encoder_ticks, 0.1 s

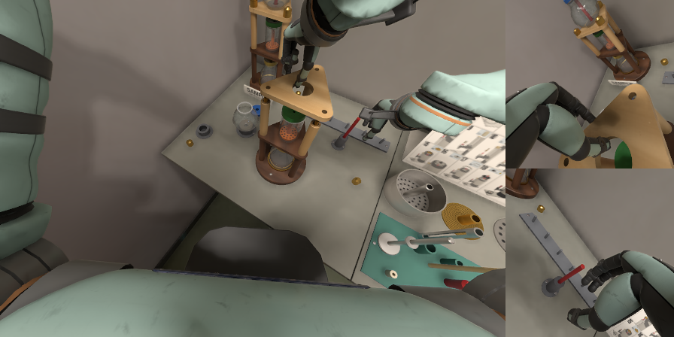R joints 123 86 -120 139 -147 80 -97, 435 -269 972, 0 0 -100, 94 -34 0, 33, tips 13 16 104, 20 62 105, 5 62 105. L joints 130 26 -88 92 130 -119 159, 463 -55 1095, 0 0 -100, -87 -50 0, 14, tips 13 -20 105, 13 -54 106, 5 -38 52. Torso joints 220. Base. Head 4 55. Camera 141 3 1321, 43 4 -90, 7 -100 -1
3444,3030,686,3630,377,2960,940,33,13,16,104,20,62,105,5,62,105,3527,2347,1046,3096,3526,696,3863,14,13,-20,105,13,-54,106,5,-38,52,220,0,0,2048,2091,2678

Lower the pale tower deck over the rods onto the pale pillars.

3444,3030,686,3630,377,2960,940,34,13,16,104,19,63,105,5,63,105,3514,2357,1053,3105,3514,706,3851,1,14,-41,98,16,-33,98,5,-38,52,220,0,0,2048,2091,2678
